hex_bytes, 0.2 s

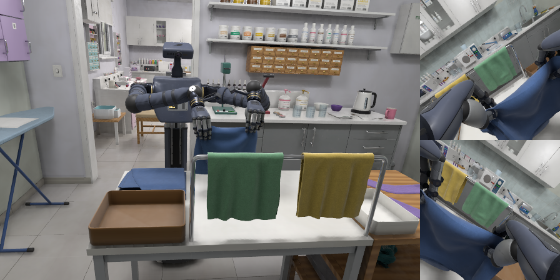R 1 333 1073, 16 96 -22, 17 -24 -95, 2, tips 19 43 122, 22 62 126, 4 58 126, -13 53 122, -27 55 109. L 178 302 1098, -11 96 -24, -3 24 97, 1, tips 17 -35 124, 22 -51 126, 4 -52 124, -12 -47 122, -28 -49 110. Base. Camera 614, 1 31 95, 100 -4 0

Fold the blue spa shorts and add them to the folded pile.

800800800800800800FFF800800800800800800800800800800800800800800800800800800800800800FF1800800800800800800800800800800800800800800800800800800
